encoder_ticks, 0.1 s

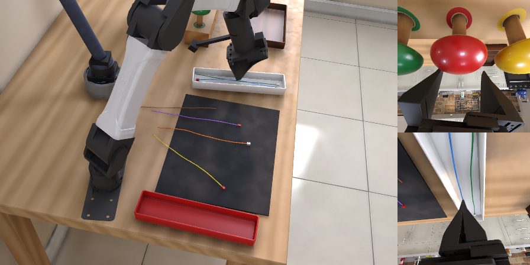R joints 51 33 80 53 108 51, 350 34 34, 37 -2 -93, 3 100 -1, 0. L joints -1 -34 137 39 86 -18, 305 307 106, 62 -5 -78, 27 95 15, 75. Camera 248 -843 794, 1 66 -75, 100 5 5
2633,2424,2963,2654,3272,2627,0,2039,1666,3604,2488,3031,1838,75

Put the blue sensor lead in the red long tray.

2633,2417,2904,2714,3272,2627,0,2039,1666,3604,2488,3031,1838,75
